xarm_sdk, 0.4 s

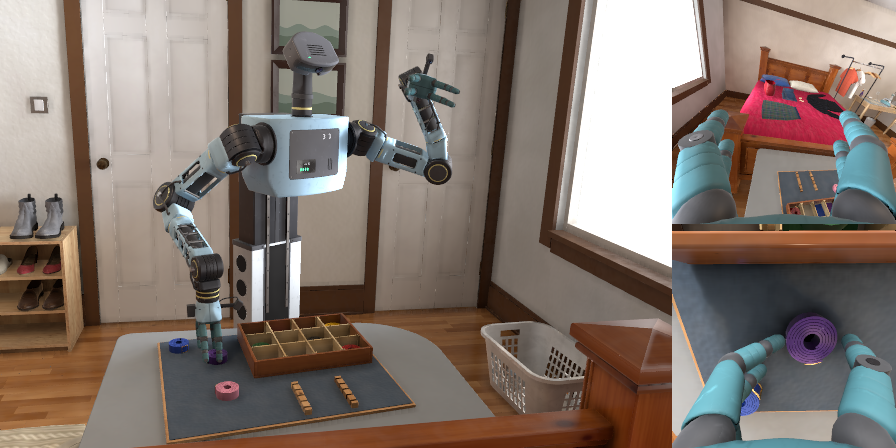R 165 -403 36, 2 -1 -100, 91 -42 2, 58, tips 19 -6 131, 19 68 130, -19 92 115, -19 -28 131. L 407 157 711, 79 -59 -13, -56 -80 21, 112, tips 19 66 131, 19 -66 131, -19 -66 131, -19 66 131. Base. Camera 1416 -1171 739, -69 68 -24, 69 72 4
right.set_servo_cartesian([165.2, -403.5, 35.6, 179.0, 0.0, 65.4])
right.set_gripper_position(442)
right.move_thumb(18.6, -6.4, 130.6)
right.move_index(18.6, 67.8, 130.3)
right.move_middle(-18.6, 91.9, 115.0)
right.move_ring(-18.6, -27.9, 131.0)
left.set_servo_cartesian([407.0, 157.0, 711.0, 120.7, -75.6, 23.4])
left.set_gripper_position(850)
left.move_thumb(18.6, 66.1, 131.0)
left.move_index(18.6, -66.1, 131.0)
left.move_middle(-18.6, -66.1, 131.0)
left.move_ring(-18.6, 66.1, 131.0)
base.move(0.0, 0.0, 0.0)

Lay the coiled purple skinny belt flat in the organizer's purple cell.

right.set_servo_cartesian([164.5, -403.5, 33.0, 178.9, 0.0, 65.4])
right.set_gripper_position(301)
right.move_thumb(18.6, -5.4, 129.5)
right.move_index(18.6, 59.9, 131.8)
right.move_middle(-18.6, 91.7, 115.6)
right.move_ring(-18.6, -28.3, 130.9)
left.set_servo_cartesian([406.9, 157.2, 711.0, 120.4, -75.7, 23.6])
base.move(-0.1, 0.0, 0.0)
